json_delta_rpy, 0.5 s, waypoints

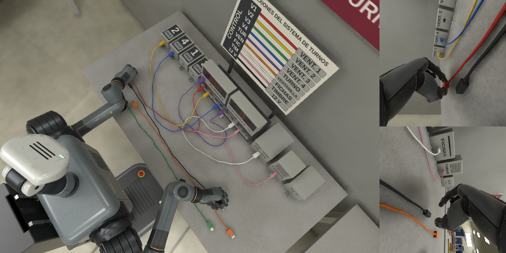R 397 -329 872, 2 -71 -71, 96 -20 22, 18, tips 17 23 123, 26 70 125, 6 44 75, -13 40 67. L 435 467 848, 18 68 -71, -97 -1 -25, 0, tips 14 -36 122, 25 -59 124, 6 -44 64, -13 -41 58. Base. Camera 289 -247 1982, 18 24 -95, 80 -60 0

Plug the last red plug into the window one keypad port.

{"right": {"position": {"x": -0.1, "y": -0.2, "z": -0.1}, "rotation": {"roll": 0.2, "pitch": -0.2, "yaw": 0.4}, "thumb": {"thumb_x": -0.6, "thumb_y": 0.9, "thumb_z": 0.3}, "index": {"index_x": -0.1, "index_y": 0.0, "index_z": 0.0}, "middle": {"middle_x": 0.0, "middle_y": 0.0, "middle_z": 0.1}, "ring": {"ring_x": -0.1, "ring_y": 0.1, "ring_z": -0.3}}, "left": {"position": {"x": -0.1, "y": 0.0, "z": 17.6}, "thumb": {"thumb_x": 4.0, "thumb_y": -7.5, "thumb_z": -1.2}, "index": {"index_x": -0.9, "index_y": 9.3, "index_z": -2.5}, "middle": {"middle_x": 0.0, "middle_y": -1.0, "middle_z": -1.5}, "ring": {"ring_x": 0.0, "ring_y": -0.9, "ring_z": -1.7}}, "base": {"forward": -0.1, "left": 0.0, "turn_left": 0.0}}
